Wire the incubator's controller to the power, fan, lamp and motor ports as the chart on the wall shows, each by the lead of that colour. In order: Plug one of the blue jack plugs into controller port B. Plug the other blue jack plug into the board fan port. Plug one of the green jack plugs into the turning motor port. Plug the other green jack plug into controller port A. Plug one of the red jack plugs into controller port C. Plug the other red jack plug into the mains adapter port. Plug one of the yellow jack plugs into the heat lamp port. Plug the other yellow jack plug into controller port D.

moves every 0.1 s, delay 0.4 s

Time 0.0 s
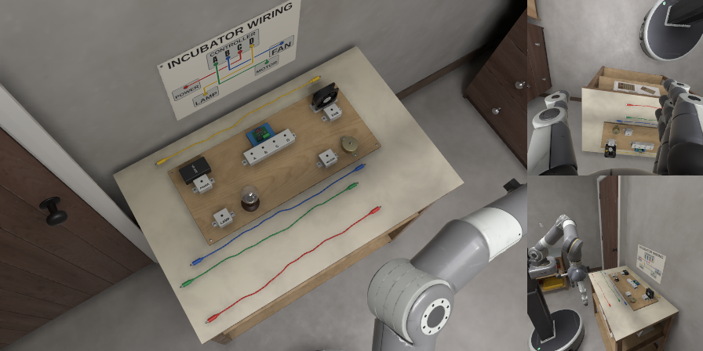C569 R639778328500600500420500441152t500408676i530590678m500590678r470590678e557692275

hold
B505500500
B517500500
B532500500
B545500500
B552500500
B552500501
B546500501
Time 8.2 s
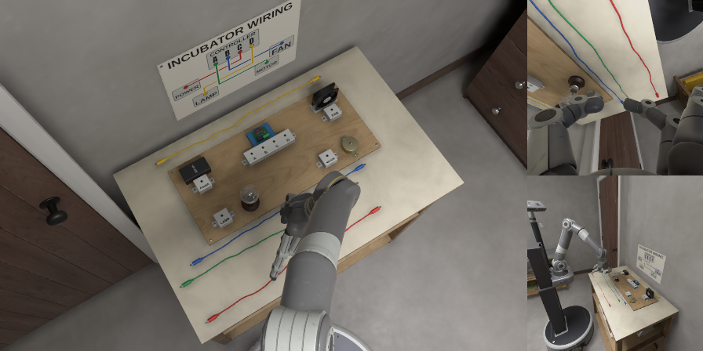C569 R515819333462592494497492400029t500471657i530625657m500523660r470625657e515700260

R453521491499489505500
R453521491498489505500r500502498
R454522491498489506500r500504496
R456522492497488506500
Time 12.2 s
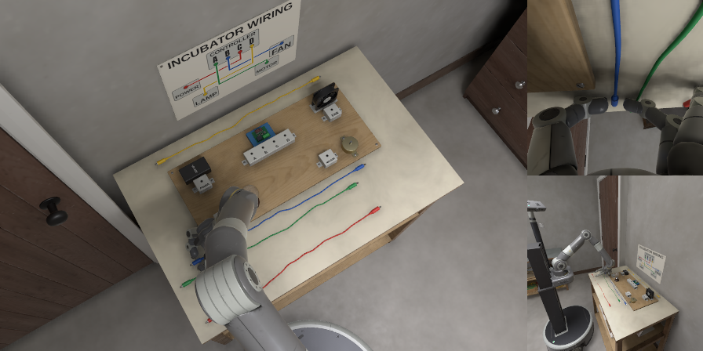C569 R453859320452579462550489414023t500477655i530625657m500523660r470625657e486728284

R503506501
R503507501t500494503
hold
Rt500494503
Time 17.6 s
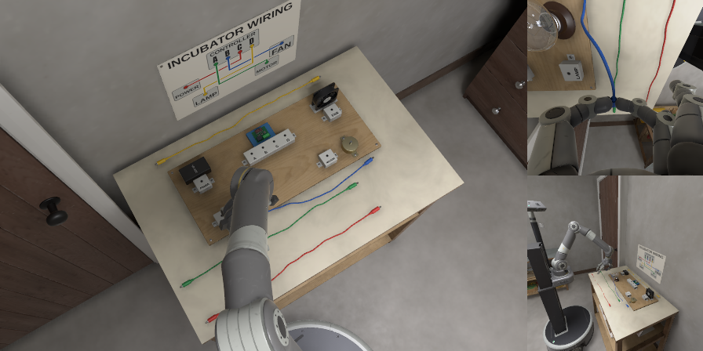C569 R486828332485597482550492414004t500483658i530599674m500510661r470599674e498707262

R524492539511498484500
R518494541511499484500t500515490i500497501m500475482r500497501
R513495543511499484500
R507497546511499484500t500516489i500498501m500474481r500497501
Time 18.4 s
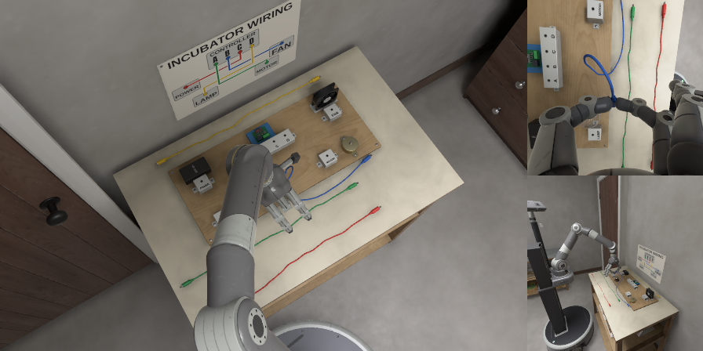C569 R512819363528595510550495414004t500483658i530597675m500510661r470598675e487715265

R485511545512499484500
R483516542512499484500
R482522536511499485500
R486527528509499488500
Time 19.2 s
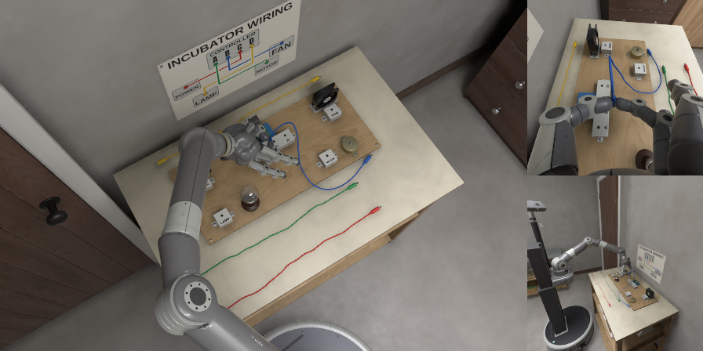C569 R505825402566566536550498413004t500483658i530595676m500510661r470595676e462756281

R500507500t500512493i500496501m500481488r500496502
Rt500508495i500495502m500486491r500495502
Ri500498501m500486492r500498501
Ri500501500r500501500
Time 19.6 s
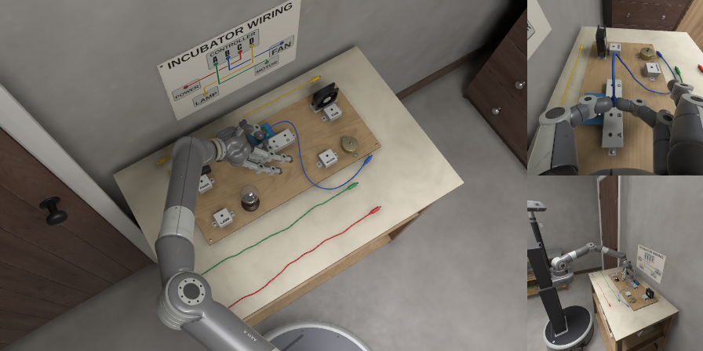C569 R503836407572556541550500413004t500483658i530595676m500510661r470595676e459771283

Ri500502499r500502499
hold
R499502500
R497506499
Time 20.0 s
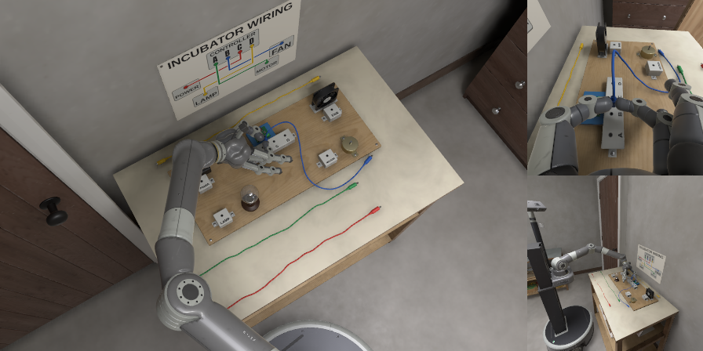C569 R503838407572556542550500414004t500483659i530591678m500510661r470592678e459772283

R495508498499500500500
R495508499
R497507499499500499500
R498506499
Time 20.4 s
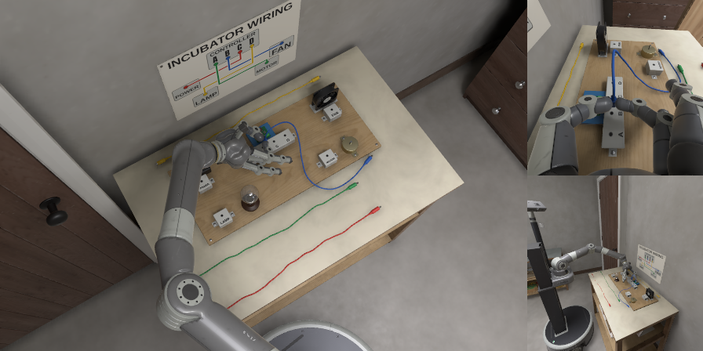C569 R502839407572556542550500414004t500483658i530593677m500510661r470593677e459772283

R499504500
R500504500
R500504500
R500503500
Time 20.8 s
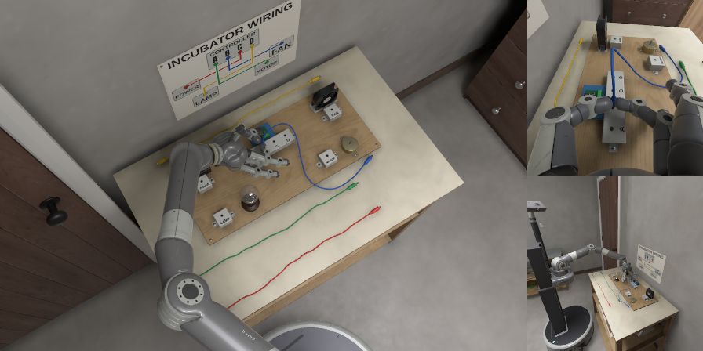C569 R501842406572556541550499414004t500483658i530593677m500510661r470593677e459775284

R500503500499500501500
R501503501498500503500t500509495i500501500m500485491r500501500
R501503501498500504500t500511494m500483489
R501504500t500512493m500481487
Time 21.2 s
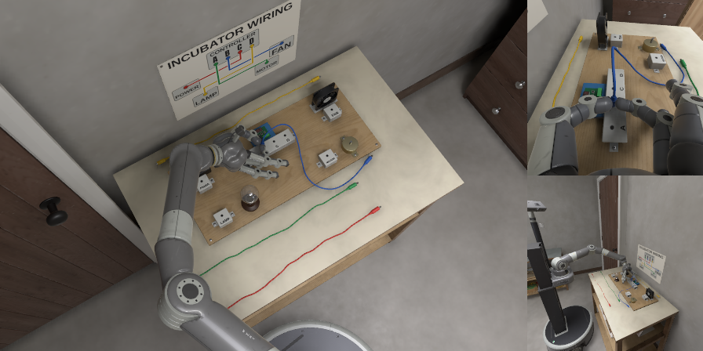C569 R500844406572556541550499414004t500483658i530593677m500510661r470593677e459776284

R500505500t500514491m500478485
R500507500t500515490m500476483
R500507500t500517489m500474481
R500508499
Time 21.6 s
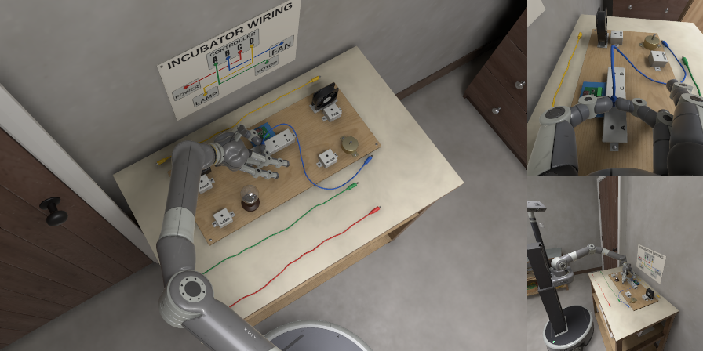C569 R501844407570559540550499414004t500483659i530594677m500510661r470595677e460774285

R500509499
R500509500
R500510500
R501509500
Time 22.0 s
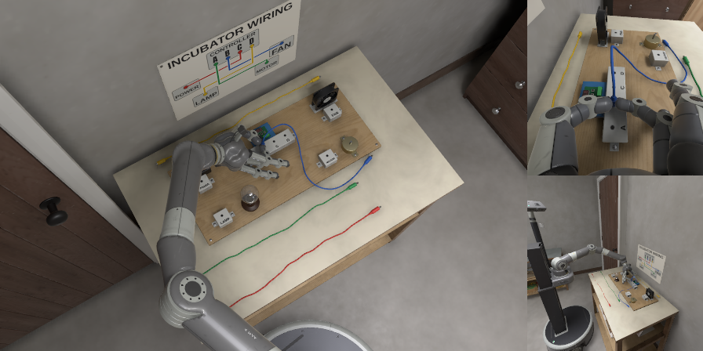C569 R500845407570559540551499414004t500483659i530594677m500510661r470595677e460774285

R500507499
R500507500
hold
hold
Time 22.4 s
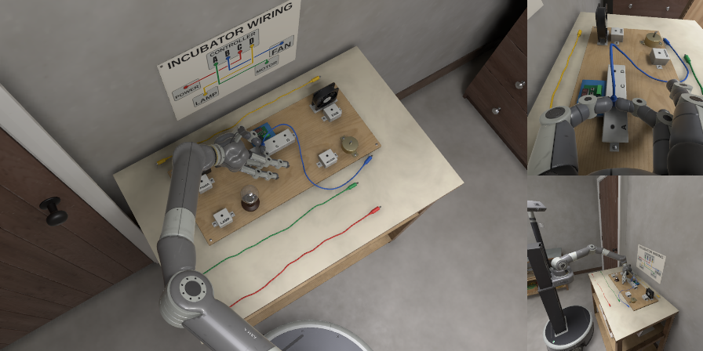C569 R500846407570559540551499414004t500483659i530594677m500510661r470595677e460775285

R500504500t500509495m500486492
R500501500t500501500m500499500
Rt500498500m500501500
Rt500497500m500503500
R502500501t500495500m500505500
R503499503t500492500i500509496m500510500r500509496
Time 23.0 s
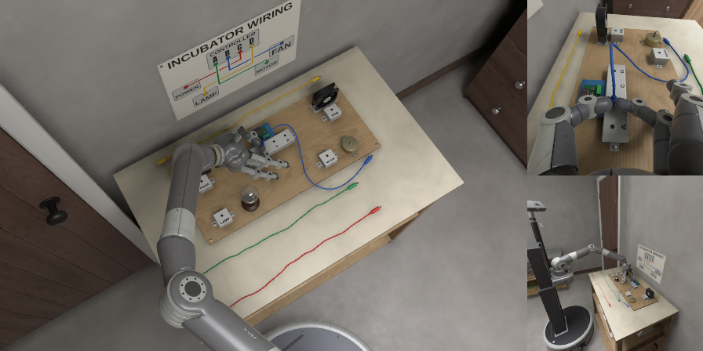C569 R500846406570559540551499414004t500483659i530594677m500510661r470595677e460775285

R504500504t500496499i500517491m500508499r500517491
R503500503t500499499i500517490m500505499r500517490
R502500502i500516489r500514491
Ri500514489r500512491
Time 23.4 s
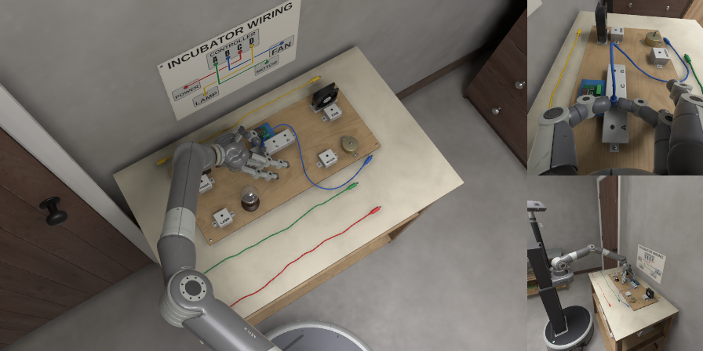C569 R501846407570559540550499414011t500480659i530595676m500514661r470595677e460775285

Ri500511491r500510491
Ri500507494r500506495
Rt500504500i500504497m500496500r500506494
Rt500505500m500495500
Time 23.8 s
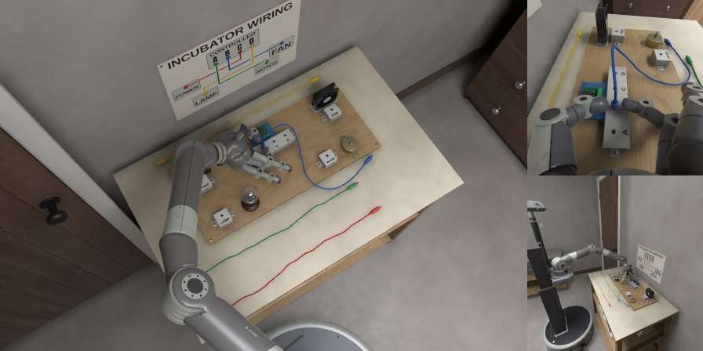C569 R502846408570559540550499414020t500477658i530615665m500520660r470615665e461775286

Rm500495500r500504496
Rt500504500m500495500
Rt500503500m500495500
Rt500499500m500499499
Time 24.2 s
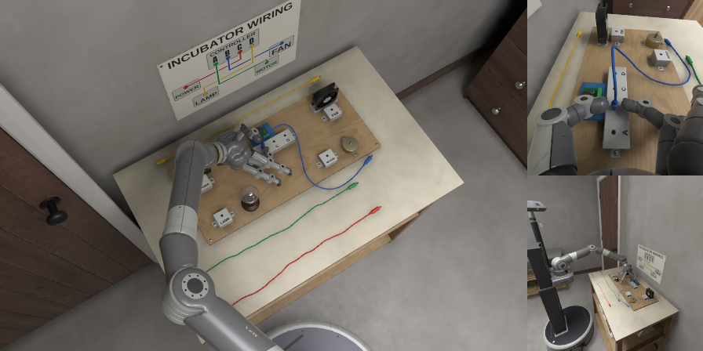C569 R502847408570559540550499414018t500478658i530624657m500520660r470621661e461775286

Rt500504497i500497503m500491494r500503498
Rt500510493i500493506m500482488r500499501
Rt500514491i500493506m500477484r500495504
R499500500i500492506m500478486r500491507
R499501500t500514492i500492506m500477486r500492506
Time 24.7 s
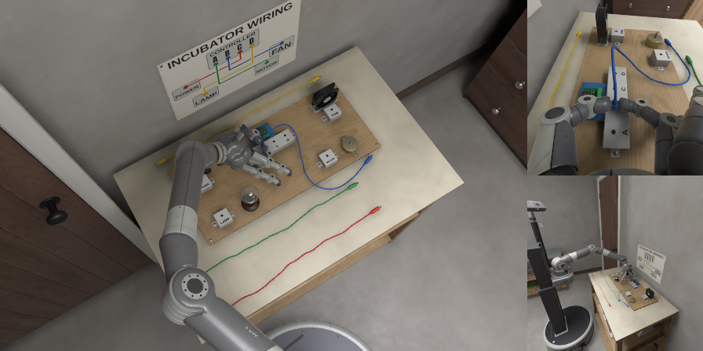C569 R502846408570559540551499414009t500482658i530625657m500514661r470620661e461775286

R499502500t500514493i500492506r500492506
R499504500i500492505r500493505
R500505500i500492505
R500506499i500493504r500499501
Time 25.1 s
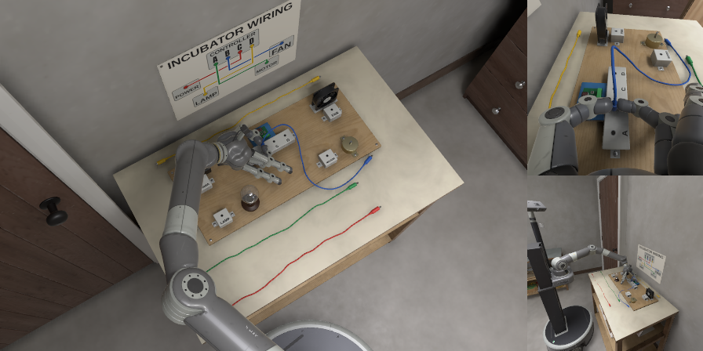C569 R502847408570559540550499414005t500484656i530616664m500512659r470615665e461776287

R500507499500500500500i500492504
R500508500
R500509500i500494503
R500510500t500513493i500494503
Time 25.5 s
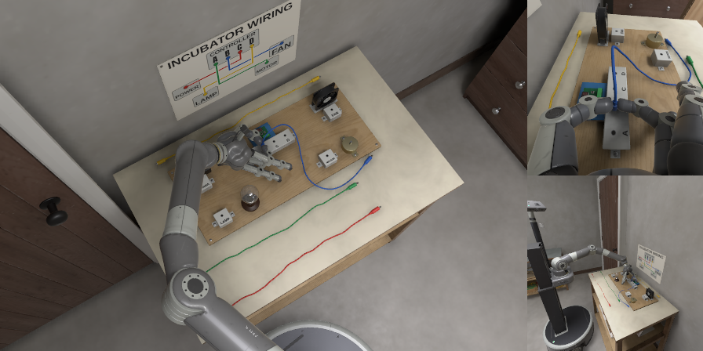C569 R502847408570559540551499414005t500484656i530606671m500513659r470607671e461776287

R500510501
hold
R501510500
R502510499
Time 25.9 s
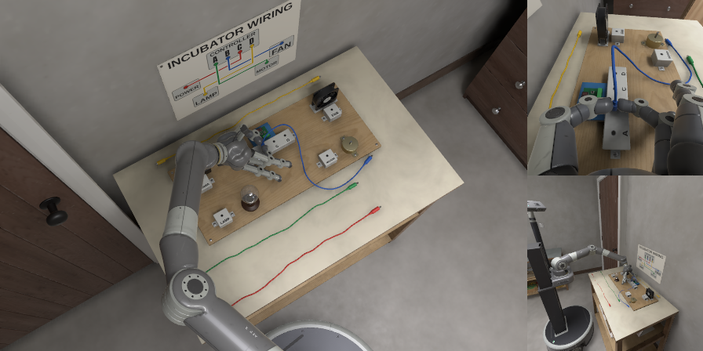C569 R502847408570559541551499414005t500485656i530598675m500513659r470607671e461776287

R502510500
hold
hold
R501505500500500500500t500507497m500487494r500501500
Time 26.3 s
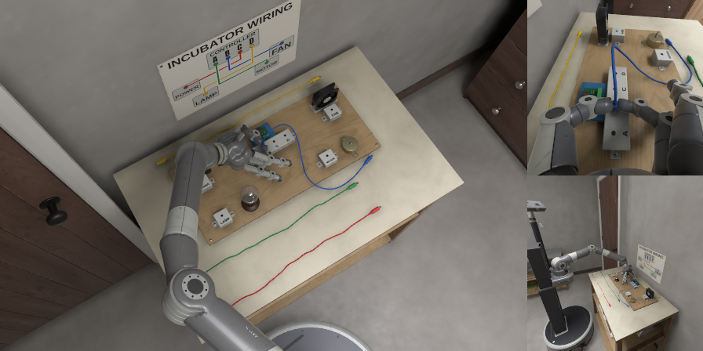C569 R502847408570559541551499414005t500485656i530595676m500513659r470607671e461776287

R500502499t500501500m500499500
R500501500t500499500m500501500
R500500499t500497500m500502500r500500501
R497493497500499500500t500496500m500503500r500500501
R493483495500498500500t500493501i500509496m500507500r500504497
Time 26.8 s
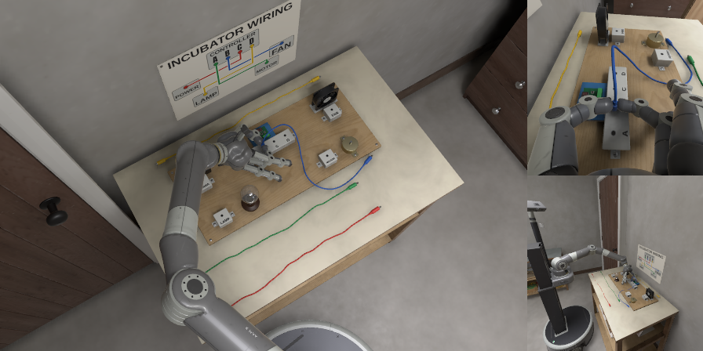C569 R502847408570559541551499414005t500484656i530595676m500513659r470607671e461776286

R493470492499494501500i500517491r500510493
R498465491497490503500t500497501i500521487r500512491
R509468493495487504500i500518487m500502501r500511491
R521475497494485504500r500508493
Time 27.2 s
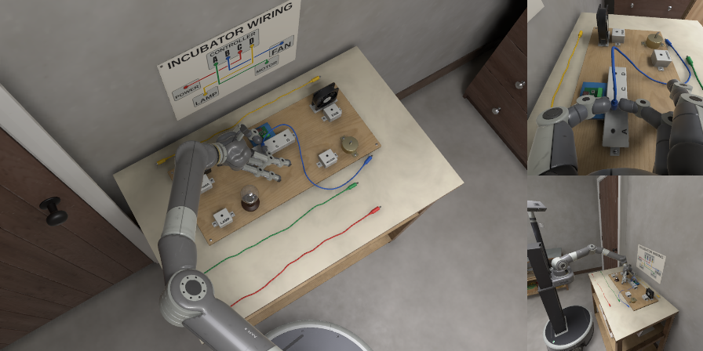C569 R501845407569559541552499415012t500480657i530595676m500516659r470607671e460774285

R529481499494484504500i500508493r500506495
R532485499494484505500i500505496r500504497
R533488498493484504500e544447505
R535491499493484503500
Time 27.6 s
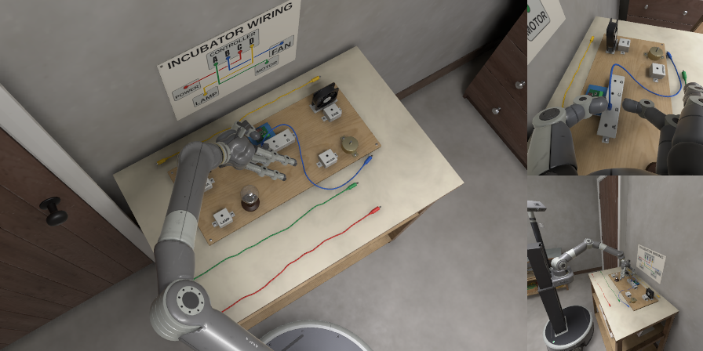C569 R502831404559564549565498424022t500476658i530618663m500522660r470619661e460758278

R537493499493484503500
R538494499493484503500
R538495499493484503500
R537497499493485503500i500500499e558475509
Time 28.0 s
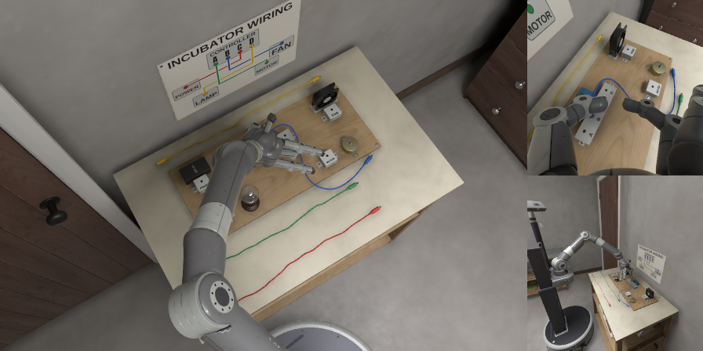C569 R516825404542572555582495443022t500476658i530625657m500522660r470625657e474734278

R537499499493485502500e553483509
R536501499493485501500i500501499e551488509
R538501499493485501500e549493509
R539502500492484501500e546498509
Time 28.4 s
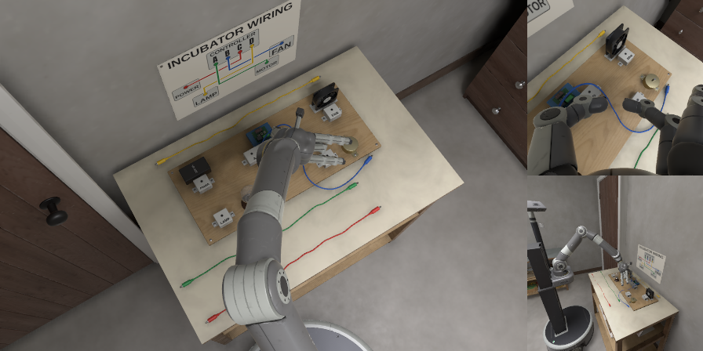C569 R532823404526579555594493465022t500476658i530624658m500522660r470624657e499718282

R539505500492484500500
R539506500493484499500
R537508499493483499500
R536510499493483499500
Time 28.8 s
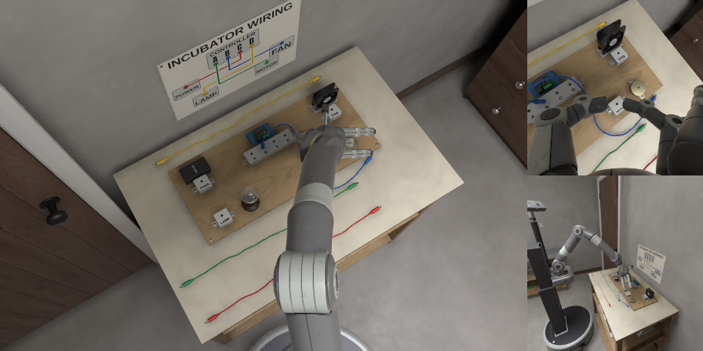C569 R548824403514585551599491488022t500476658i530625656m500522660r470624657e520712285

R534514500493484498500
R531516500493484497500
R527520500493484496500
R524525500494485496500
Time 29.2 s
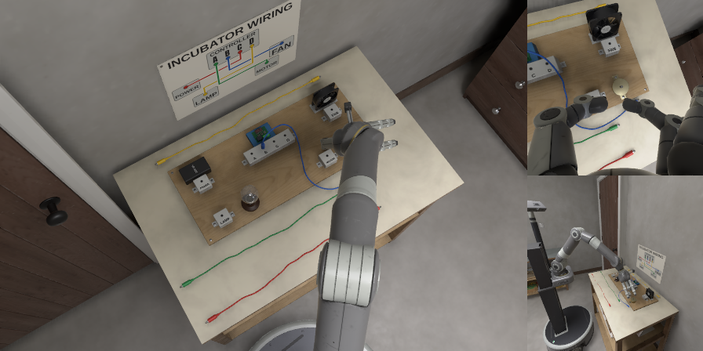C569 R564827403503590543598489515022t500476658i530625657m500522660r470624657e538714289

R517530500495488497500
R510531500497491498500
R504526500499494498500
R502520500
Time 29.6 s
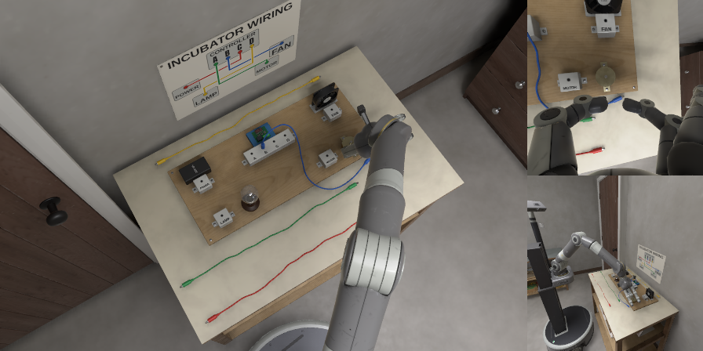C569 R577835402499594534591487540022t500476658i530625657m500522660r470624657e551721295

R500512500
R500505500500500500500
hold
hold
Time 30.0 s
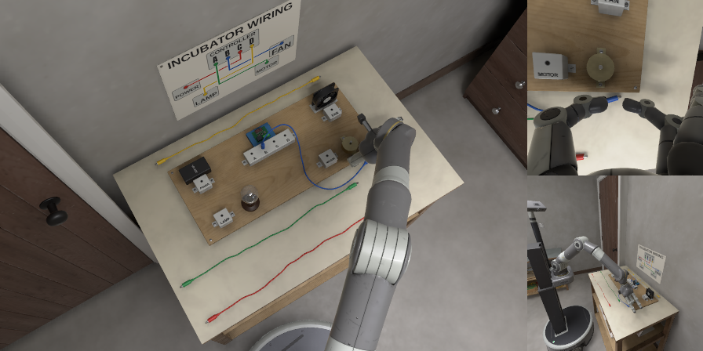C569 R581847402498596529585486551022t500476658i530625657m500522660r470624657e556729301

R496506498t500502500m500498500
R493513496500501499500t500505500m500495500
R493517496m500495500
R495516498t500504500m500495500
R499512498t500503500m500496500
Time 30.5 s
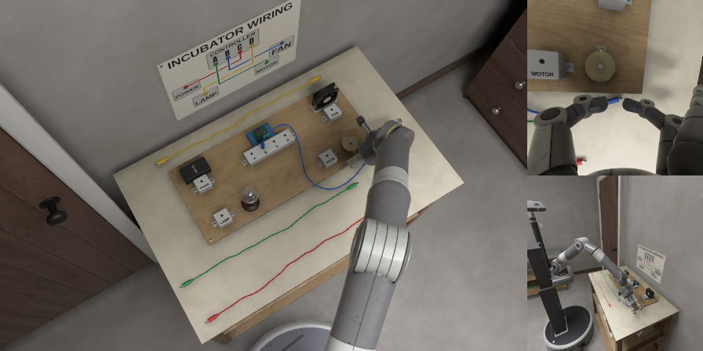C569 R581849402498596529585486551022t500476658i530625657m500522660r470624657e557731302

R500508498t500503500m500497500
R501505498t500501499i500498501m500496498
R503506496t500504497i500493506m500491495r500496503
R506505491t500506497i500493506m500488494r500492507
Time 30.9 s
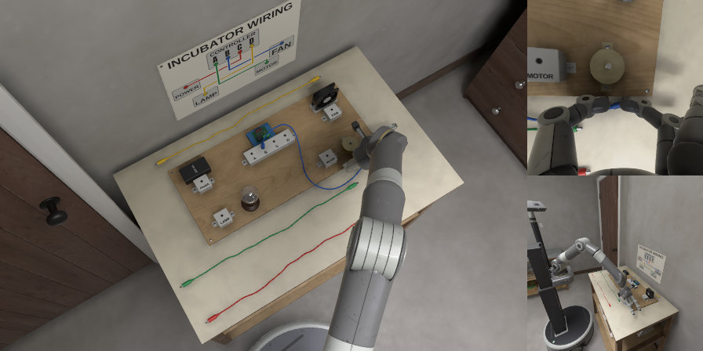C569 R579856401499596529585486550013t500481658i530625657m500517660r470624657e555732304

R508503486t500505498i500492506m500492496r500490508
R509499485t500498502i500505496m500507504r500505496
R509499485r500509492
R507500488i500507494r500507494
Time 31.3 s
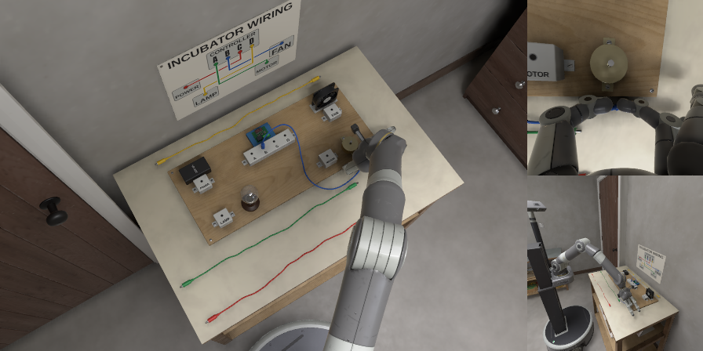C569 R579858400499596529585486550004t500484656i530622659m500511658r470623659e556733304

R505500491t500499501r500505496
R503500495r500505496
Ri500504496r500503497
R500501500i500503497m500501501
